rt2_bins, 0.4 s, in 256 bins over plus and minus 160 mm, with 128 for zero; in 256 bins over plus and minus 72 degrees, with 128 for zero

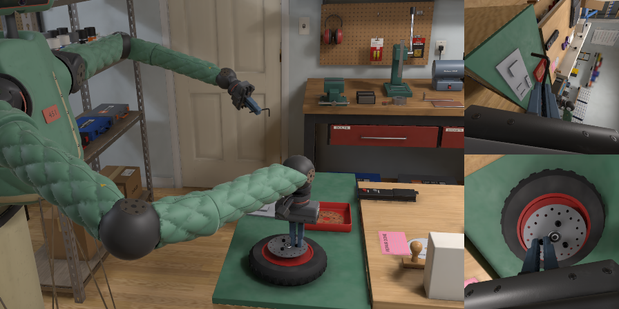R 847 -155 82, 0 0 -100, -97 25 0, 8. L 717 531 252, 63 -61 -48, 29 -40 87, 4. Base. Camera 798 -1341 809, -9 93 -37, 100 9 -4

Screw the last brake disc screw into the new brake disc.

0 128 128 128 128 128 128 202 128 128 128 128 128 128 255 128 128 128
